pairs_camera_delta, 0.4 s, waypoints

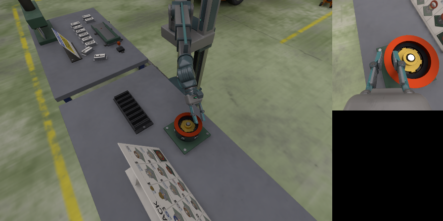R 162 43 758, 29 95 9, -94 30 -19, 27. Base. Camera 735, -2 -59 -81

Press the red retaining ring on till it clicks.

position x=+0 y=-10 z=-14 rotation rx=+0.0 ry=-0.1 rz=+0.1 | base forward=+0 left=+0 turn_left=+0.0
